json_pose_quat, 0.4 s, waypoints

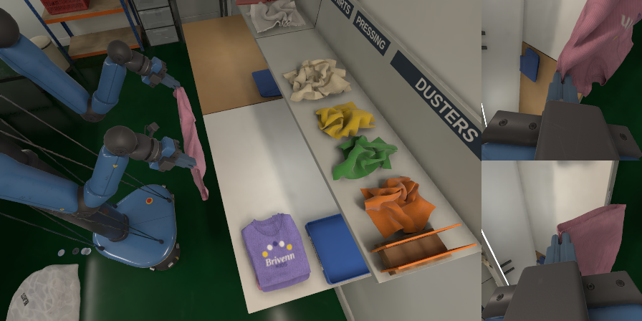R 530 -187 361, 64 -1 -77, -76 -16 -63, 4. L 519 192 362, 64 -1 -77, -76 -8 -64, 4. Base. Camera 615 -597 1002, 10 50 -86, 97 -24 -3
{"right": {"position": [0.530, -0.187, 0.361], "rotation": [0.217, -0.716, 0.609, -0.262], "gripper": 0.004}, "left": {"position": [0.519, 0.192, 0.362], "rotation": [0.230, -0.689, 0.639, -0.253], "gripper": 0.004}, "base": [0.000, 0.000, 0.000]}

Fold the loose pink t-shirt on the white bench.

{"right": {"position": [0.529, -0.187, 0.385], "gripper": 0.005}, "left": {"position": [0.519, 0.192, 0.388], "rotation": [0.230, -0.688, 0.640, -0.254], "gripper": 0.000}}
